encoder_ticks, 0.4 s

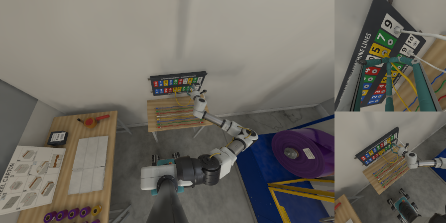R joints 48 64 -68 119 4 -54 -102, 703 -288 283, 90 0 -43, -43 0 -90, 2, tips 0 -10 200, 5 -2 195, -6 -1 196. Torso joints 432. Base. Camera 43 -15 1137, 45 -3 -89, -9 -100 0
2598,2773,1279,3406,2099,1428,883,2,0,-10,200,5,-2,195,-6,-1,196,432,0,0,2048

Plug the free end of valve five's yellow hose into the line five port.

2434,2736,1355,3295,1683,1538,1131,10,0,-9,200,-12,-6,188,12,-7,188,432,0,0,2048
